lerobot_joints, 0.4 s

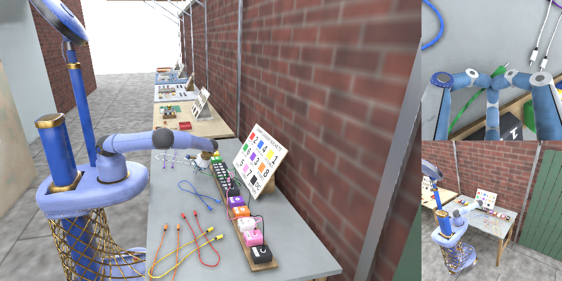R joints 40 73 63 92 -31 59 -33, 508 120 886, -25 53 -81, 60 74 29, 3, tips 0 -9 132, 7 4 129, -8 6 133. Torso joints 576. Base. Camera 344 -1199 1618, 17 91 -38, 98 -19 -2
{"j1.pos": 40.5, "j2.pos": 72.5, "j3.pos": 63.2, "j4.pos": 91.6, "j5.pos": -31.1, "j6.pos": 59.3, "j7.pos": -32.9, "grip.pos": 2, "thumb_x.pos": 0.0, "thumb_y.pos": -9.4, "thumb_z.pos": 132.4, "index_x.pos": 7.2, "index_y.pos": 3.9, "index_z.pos": 129.3, "middle_x.pos": -7.9, "middle_y.pos": 6.4, "middle_z.pos": 132.8, "t1.pos": 576.5, "forward.pos": 0.0, "left.pos": 0.0, "turn_left.pos": 0.0}

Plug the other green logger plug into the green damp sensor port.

{"j1.pos": 40.7, "j2.pos": 71.9, "j3.pos": 63.7, "j4.pos": 91.5, "j5.pos": -30.4, "j6.pos": 60.0, "j7.pos": -32.8, "grip.pos": 0, "thumb_x.pos": 0.0, "thumb_y.pos": -2.3, "thumb_z.pos": 128.2, "index_x.pos": 2.4, "index_y.pos": 1.6, "index_z.pos": 125.9, "middle_x.pos": 1.3, "middle_y.pos": -0.4, "middle_z.pos": 124.7, "t1.pos": 576.5, "forward.pos": -0.1, "left.pos": -0.1, "turn_left.pos": 0.0}
